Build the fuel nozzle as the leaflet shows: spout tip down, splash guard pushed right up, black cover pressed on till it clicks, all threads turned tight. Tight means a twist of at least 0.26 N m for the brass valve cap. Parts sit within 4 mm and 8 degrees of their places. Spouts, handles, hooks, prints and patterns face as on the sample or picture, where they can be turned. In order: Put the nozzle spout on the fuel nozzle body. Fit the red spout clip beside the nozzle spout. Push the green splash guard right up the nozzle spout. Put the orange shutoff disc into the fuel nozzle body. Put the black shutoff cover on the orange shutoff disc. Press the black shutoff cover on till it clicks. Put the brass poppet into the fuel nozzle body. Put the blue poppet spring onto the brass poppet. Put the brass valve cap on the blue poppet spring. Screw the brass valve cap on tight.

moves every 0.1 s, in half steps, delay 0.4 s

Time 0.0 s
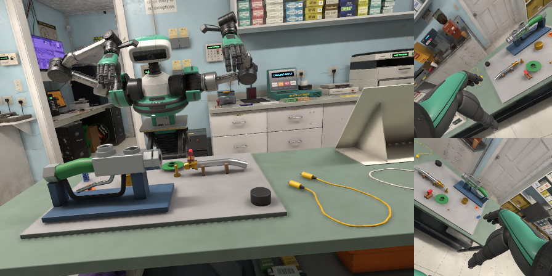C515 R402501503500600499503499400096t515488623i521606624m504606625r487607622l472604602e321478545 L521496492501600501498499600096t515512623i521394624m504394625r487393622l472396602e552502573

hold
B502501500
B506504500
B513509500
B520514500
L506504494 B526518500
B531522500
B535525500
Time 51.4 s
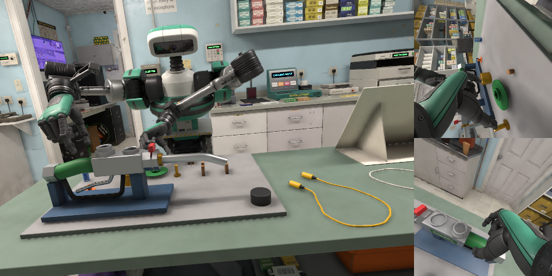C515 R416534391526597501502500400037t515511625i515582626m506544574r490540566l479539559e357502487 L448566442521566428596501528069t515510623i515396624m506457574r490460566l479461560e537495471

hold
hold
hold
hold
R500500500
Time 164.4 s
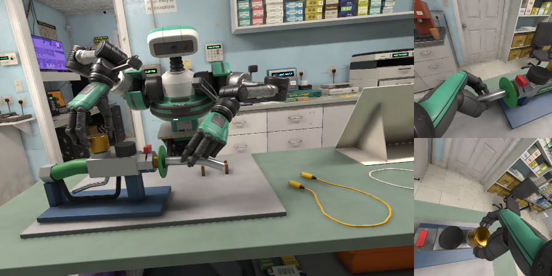C515 R428530390498600503470503405052t514512625i524580625m506580626r490541561l478540556e379479479 L483550389440580496503507600014t515469624i525441625m505439625r490457556l478458551e564518483

R499500501500390497500r500500502l500500501
R500500500500390497500r500500502e531548466
R500500500500398497500 Li495517492m500517491
R501500501500408497500r500499501
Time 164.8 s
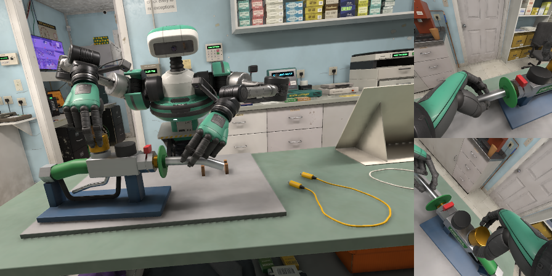C515 R429530390496600502545504411051t515513625i524580625m506580626r490541563l479539558e370488479 L483550389440580496503507600014t515469624i525441625m505439625r490457556l478458551e564518483

R501500501500436497500
R501502501499470499500
hold
hold
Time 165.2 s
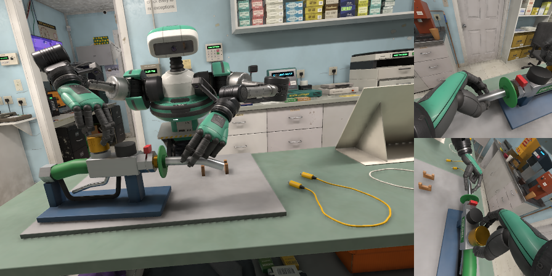C515 R428530390496600499593503463051t515514625i524580625m506580626r490541565l478539559e379496472 L483550389440580496503507600014t515469624i524441625m505439625r490457556l478458551e564518483

Ri500499500m500499500
R500500500501502501500t500505500i500495500m500495500
R499500499501508501500 Li498516493
R500498500500518500500t500505500i500495500m500494500e479492510
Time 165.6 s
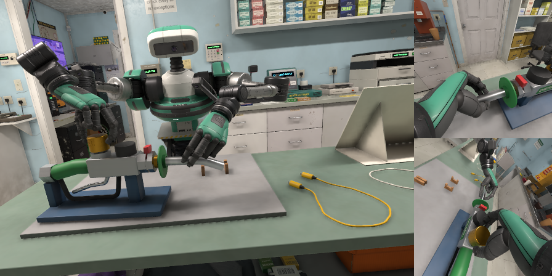C515 R429530390497600498599502484051t515514625i524580625m506580626r490540566l478539559e383497470 L483550389440580496503507600014t515469624i523441625m505439625r490457556l478458551e564518483

R500498500500530500500t500501500i500495500m500498500
R500498500500548500500t501510498i500495499m500496498r500500499
R500500497500568500500t502521496i499491498m500491497r500500497l501500498e446480533
R500498497500586500500t503530492i498487497m499487496
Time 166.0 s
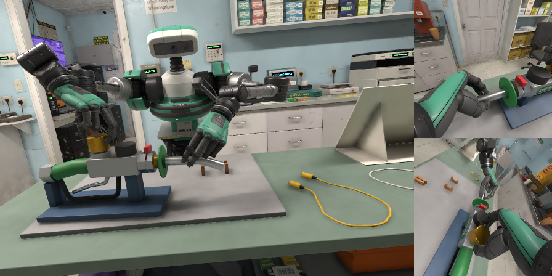C515 R428531390497600499598503480044t515517625i524576626m506576626r490540566l478539559e382497471 L483550389440580496503507600014t515469624i524441625m505439625r490457556l478458551e564518483

R501498499500600500500t503528492r500500497l501500497
R501498499500606500500t503529492i498485497m500486496r500500497e486450525
R501498499500608500500r500500497l500500498
R503498497501608501500r500500497l500500498e535440505
